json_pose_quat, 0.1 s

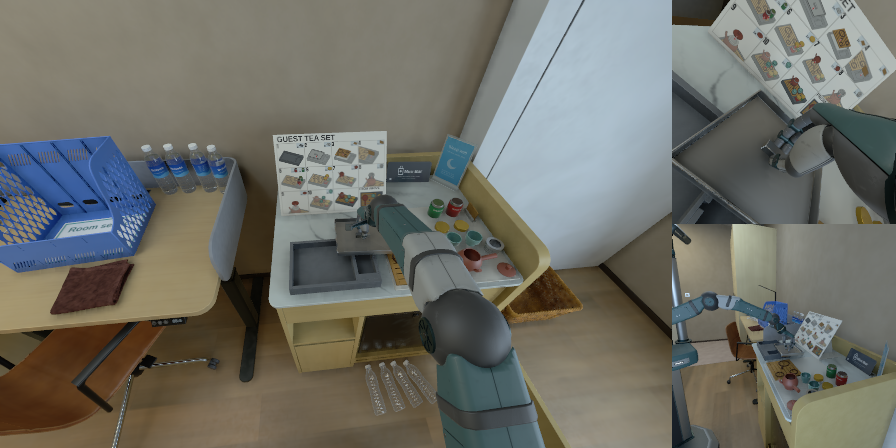R 349 730 62, 0 -1 -100, 40 92 -1, 9, tips 15 34 124, 23 58 125, 6 57 126. Base. Head 60 45. Camera -20 288 690, 36 60 -72, 87 -50 1
{"arm": {"position": [0.349, 0.730, 0.062], "rotation": [0.003, 0.206, 0.979, -0.006], "gripper": 0.009, "thumb": [0.015, 0.034, 0.124], "index": [0.023, 0.058, 0.125], "middle": [0.006, 0.057, 0.126]}, "base": [0.000, 0.000, 0.000], "head": [1.049, 0.778]}

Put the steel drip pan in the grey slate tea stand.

{"arm": {"position": [0.349, 0.720, 0.076], "rotation": [0.005, 0.208, 0.978, 0.003], "gripper": 0.000, "thumb": [0.016, 0.051, 0.118], "index": [0.022, 0.051, 0.123], "middle": [0.006, 0.049, 0.122]}, "base": [-0.057, 0.000, 0.002], "head": [1.047, 0.779]}
